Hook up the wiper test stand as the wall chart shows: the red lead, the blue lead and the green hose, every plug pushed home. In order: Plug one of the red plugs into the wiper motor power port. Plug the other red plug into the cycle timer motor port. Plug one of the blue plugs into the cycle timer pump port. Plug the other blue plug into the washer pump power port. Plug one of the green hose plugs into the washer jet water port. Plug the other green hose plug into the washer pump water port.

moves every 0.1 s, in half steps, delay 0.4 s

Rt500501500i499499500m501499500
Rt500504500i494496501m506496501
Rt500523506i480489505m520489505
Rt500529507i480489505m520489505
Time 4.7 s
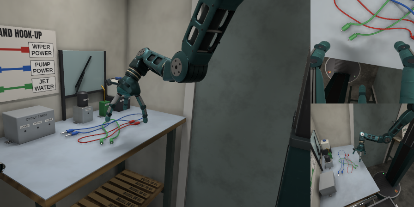C514 R475566467491599509574500567148t500416653i573542653m427542653e527511417

Rt500529505i480489503m520489503
Rt500533500i480489501m520489501
Rt500536494i480489500m520489500
Rt500536490i481489498m519489498
Rt500533485i481489496m519489496
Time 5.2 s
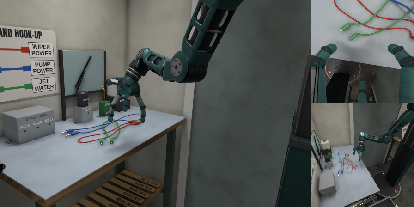C514 R475566467491599509574500567116t500435658i558533656m442533656e527511417

Rt500531481i484491496m516491496
Rt500527478i489494497m511494497
Rt500522480
Rt500518482
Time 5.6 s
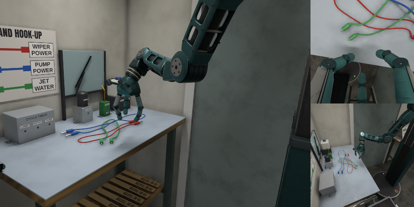C514 R475566467491599509574500567053t500477654i535520657m465520657e527511417

Rt500515484
R494492492502496500500t500511483
R487478479502492498500t500506489
R470470454506482496500t500501494
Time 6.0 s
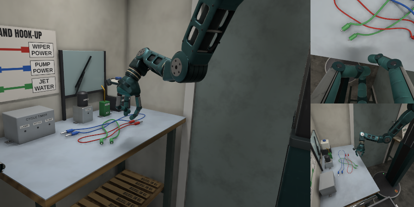C514 R475566467491599509574500567023t500513630i520511653m480511653e527511417

R456472426510470497500t500499496
R449478403512460497500t500499496
R450484393512458497500t500500495
R456488389514456497500
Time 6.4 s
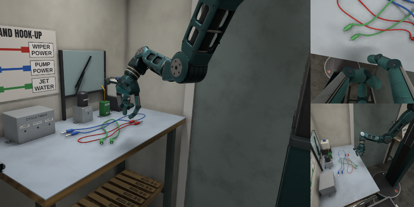C514 R474564465492599510572499569032t500529610i519511653m481511653e527511416

R464490386514456497500
R474490384514456499500
R480490385514454501500
R488490383514452503500t500500501
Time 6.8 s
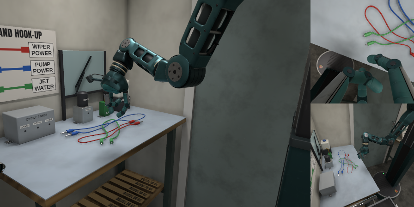C514 R463559447491598517552491585032t500529605i519511653m481511653e524514407

R498492382516454507500t500500502
R508492382518452509500
R516490385517452511500t500500502
R524488387515452511500t500501502
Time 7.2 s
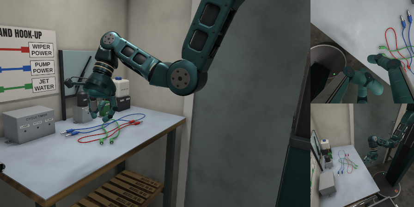C514 R456556423485596524521479595032t500529603i519511653m481511653e525516396

R532490390513450511500
R538488394513450511500
R545488400513450511500
R551486407513450511500
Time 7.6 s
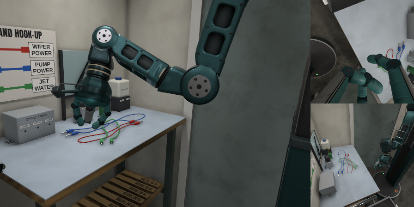C514 R456554400473592529493468594032t500529605i519511653m481511653e533519387

R559486413511450511500
R562486419511450511500
R566484427511450511500
R570484436511450511500
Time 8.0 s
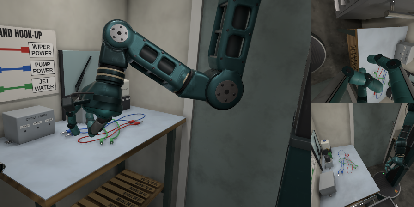C514 R464551374453585525460454579033t500530607i519511653m481511653e544520383

R573484442509450511500
R575486450509450511500
R576488458509450511500
R572494466511452511500
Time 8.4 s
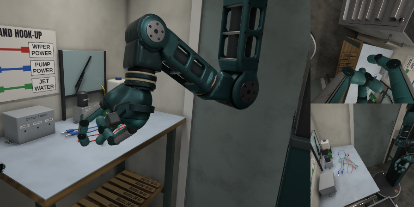C514 R476548356439578513439443555033t500530607i519511653m481511653e553520387

R563500475512456509500
R547510483512466503500
R529520490510480499500
R512520495508490498500
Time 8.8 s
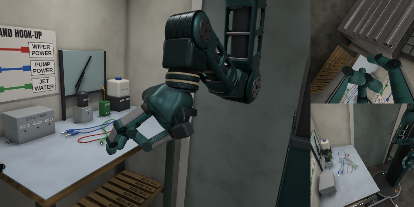C514 R492544344431572495429434525033t500530606i519511653m481511653e559519397

hold
hold
hold
hold
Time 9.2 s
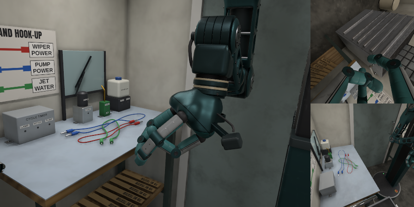C514 R503546340431571484428430501033t500530607i519511653m481511653e558517403

B500500497
B500500487
B500500474
B500500461
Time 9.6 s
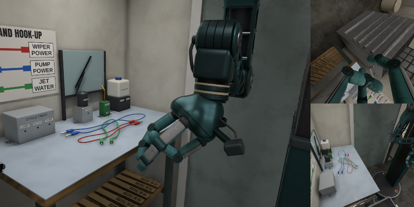C514 R503547339432571484428431499033t500530607i519511653m481511653e558517404

R500500502 B500500450
B500500441
B500500433
B500500427
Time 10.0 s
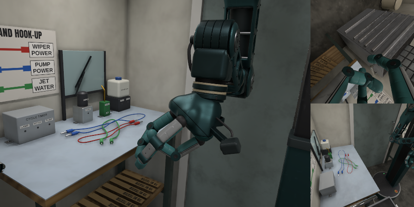C514 R502547342431571486428431502033t500530606i519511653m481511653e559517404

B500500423
B500500422
B500500423
B500500426
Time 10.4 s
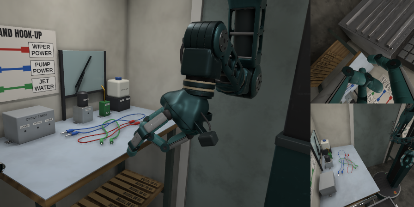C514 R497547353430571498429431514033t500530607i519511653m481511653e564517404

B500500431
B500500438
B500500447
B500500458
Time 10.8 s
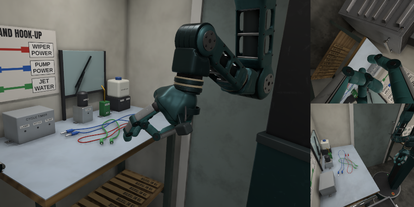C514 R495547369431571514434431529033t500530606i519511653m481511653e571517404

B500500470
B500500483
B502500494
R500500498 B509500500
